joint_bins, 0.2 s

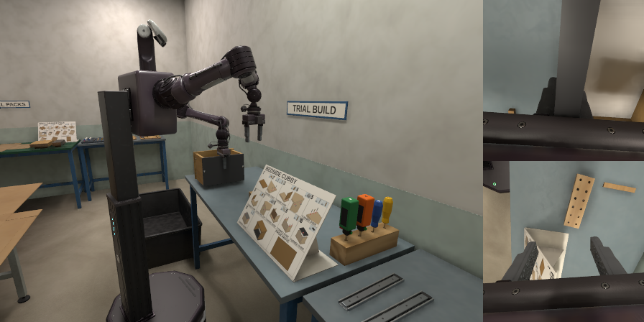R joints 131 58 -127 113 -81 18 50, 445 -295 365, 0 0 -100, 100 -1 0, 70. L joints 72 18 -93 72 -74 -12 127, 515 63 136, 0 -4 -100, 26 96 -3, 16. Torso joints 880. Base. Camera -373 -1185 556, 62 75 -24, 77 -64 0

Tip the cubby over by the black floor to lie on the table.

128 128 128 128 128 128 128 162 127 119 123 118 127 123 129 1 128 128 128 128
